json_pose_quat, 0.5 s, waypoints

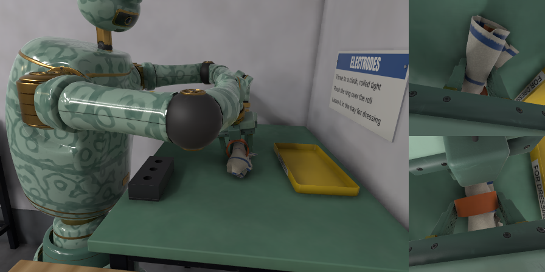R 504 20 906, 18 41 -90, 98 -5 17, 67. L 513 72 884, 3 -20 -98, 100 -5 4, 35. Base. Camera 446 -752 1184, -5 95 -30, 100 6 3
{"right": {"position": [0.504, 0.020, 0.906], "rotation": [0.085, -0.692, -0.685, -0.212], "gripper": 0.067}, "left": {"position": [0.513, 0.072, 0.884], "rotation": [0.086, 0.721, 0.685, -0.058], "gripper": 0.035}, "base": [0.000, 0.000, 0.000]}

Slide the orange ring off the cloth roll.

{"right": {"position": [0.506, -0.006, 0.904], "gripper": 0.052}, "left": {"position": [0.512, 0.073, 0.889], "rotation": [0.087, 0.721, 0.685, -0.058], "gripper": 0.025}}
